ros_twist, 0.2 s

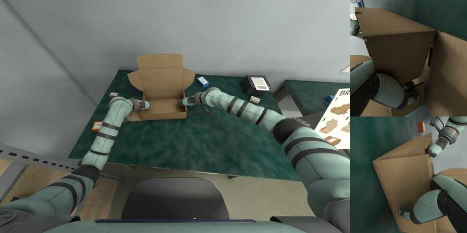R 584 -56 809, 55 12 -83, -7 99 10, 6, tips 13 35 103, 17 53 104, 3 54 104. L 584 177 808, 73 19 -65, -13 98 14, 0, tips 12 -31 104, 18 -41 105, 4 -41 104. Base. Head 0 49. Camera 140 0 1345, 55 0 -83, 0 -100 0

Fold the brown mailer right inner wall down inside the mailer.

right_twist: {linear: {x: -0.002, y: -0.007, z: 0.006}, angular: {x: 0.45, y: 0.03, z: 0.01}}
right_gripper: {position: 0.000}
right_thumb: {thumb_x: -0.009, thumb_y: -0.031, thumb_z: 0.027}
right_index: {index_x: 0.004, index_y: 0.022, index_z: 0.013}
right_middle: {middle_x: 0.003, middle_y: 0.012, middle_z: 0.009}
left_twist: {linear: {x: 0.000, y: 0.000, z: 0.000}, angular: {x: 0.00, y: 0.00, z: 0.00}}
left_gripper: {position: 0.000}
left_thumb: {thumb_x: 0.000, thumb_y: 0.000, thumb_z: 0.000}
left_index: {index_x: 0.000, index_y: 0.000, index_z: 0.000}
left_middle: {middle_x: 0.000, middle_y: 0.000, middle_z: 0.000}
cmd_vel: {linear: {x: 0.000, y: 0.000}, angular: {z: 0.00}}
head: {pan: 0.00, tilt: 0.00}
